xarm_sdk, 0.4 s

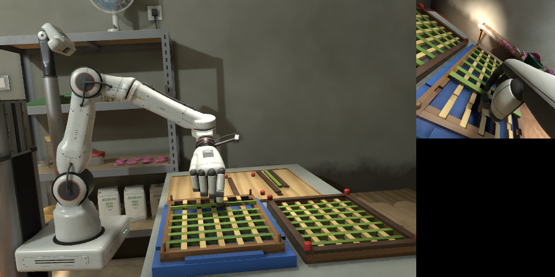R 556 -83 816, 4 -13 -99, 9 -99 14, 0, tips 25 51 155, 26 80 157, 9 64 89, -14 61 80, -31 60 72. Base. Camera 593 -1077 1171, -6 99 -14, 100 5 -6
arm.set_servo_cartesian([556.4, -83.0, 816.0, 172.2, -1.4, 5.7])
arm.set_gripper_position(0)
arm.move_thumb(24.6, 51.0, 154.8)
arm.move_index(26.1, 80.3, 156.7)
arm.move_middle(9.3, 64.4, 89.0)
arm.move_ring(-14.1, 61.3, 79.6)
arm.move_little(-31.3, 59.7, 72.5)
base.move(0.0, 0.0, 0.0)

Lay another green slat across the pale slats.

arm.set_servo_cartesian([556.1, -78.7, 813.2, 172.3, -1.5, 5.6])
arm.move_thumb(26.6, 60.0, 149.8)
arm.move_index(27.2, 74.0, 153.8)
arm.move_middle(9.4, 64.1, 89.4)
arm.move_ring(-14.5, 61.0, 79.7)
arm.move_little(-30.6, 59.3, 72.9)
